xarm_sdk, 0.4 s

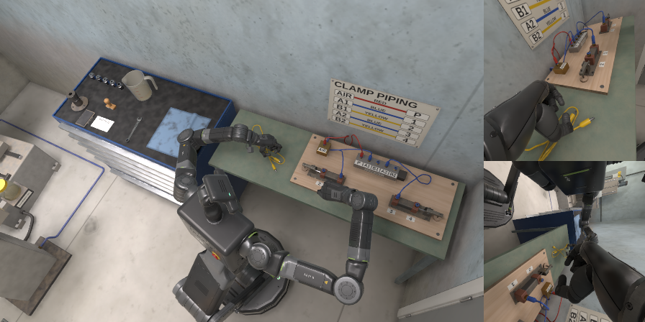R 425 -263 218, 51 36 -79, -58 82 0, 11, tips 18 28 106, 17 66 108, 7 44 74, -10 40 66, -21 39 60. L 460 93 75, -7 -27 -96, -85 52 -9, 7, tips 18 -31 106, 18 -63 108, 6 -43 74, -10 -40 66, -21 -39 59. Base. Camera -91 -534 1594, 25 42 -87, 66 -73 -16
right.set_servo_cartesian([424.8, -262.8, 217.7, -179.9, 38.2, -144.7])
right.set_gripper_position(99)
right.move_thumb(17.6, 28.5, 106.5)
right.move_index(17.3, 65.7, 108.1)
right.move_middle(6.6, 43.6, 74.1)
right.move_ring(-9.6, 39.9, 66.1)
right.move_little(-21.2, 38.7, 59.7)
left.set_servo_cartesian([460.3, 92.9, 74.9, -174.7, -15.3, -123.0])
left.set_gripper_position(66)
left.move_thumb(17.7, -30.7, 106.4)
left.move_index(17.8, -63.3, 107.7)
left.move_middle(5.8, -43.1, 73.9)
left.move_ring(-10.0, -40.2, 65.6)
left.move_little(-21.5, -38.9, 59.3)
base.move(0.0, 0.0, 0.0)

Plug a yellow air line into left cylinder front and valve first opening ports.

right.set_gripper_position(101)
right.move_thumb(17.5, 28.6, 106.4)
right.move_index(17.2, 66.3, 108.1)
right.move_middle(6.6, 43.6, 74.2)
right.move_ring(-9.7, 39.9, 65.6)
right.move_little(-20.7, 38.7, 59.1)
left.set_servo_cartesian([450.5, 101.3, 39.0, -179.8, -20.8, -116.8])
left.set_gripper_position(64)
left.move_thumb(17.6, -30.8, 106.5)
left.move_index(18.1, -63.3, 107.2)
left.move_middle(5.7, -43.3, 74.2)
left.move_ring(-10.1, -40.0, 65.2)
left.move_little(-21.0, -38.8, 58.8)
